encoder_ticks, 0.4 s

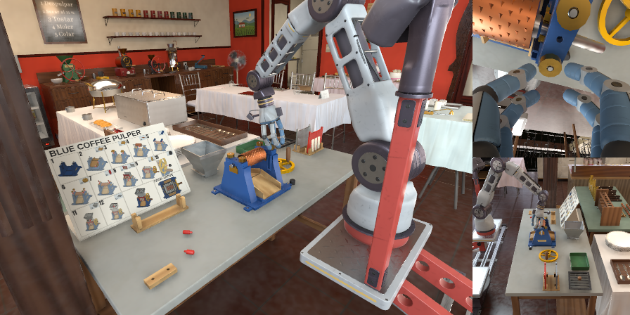R joints 11 22 109 -8 62 64, 733 -119 185, -25 -8 -96, 34 -94 -1, 32, tips 19 -25 147, 18 23 147, -18 23 147, -18 -23 147. Torso joints 369. Base. Camera 107 699 550, 67 -64 -38, -70 -71 -3
2174,2304,3285,1953,2758,2772,32,19,-25,147,18,23,147,-18,23,147,-18,-23,147,369,0,0,2048

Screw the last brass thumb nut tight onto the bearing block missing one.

2156,2294,3309,1898,2715,2601,32,18,-24,146,18,23,147,-18,24,147,-18,-24,146,369,0,0,2048
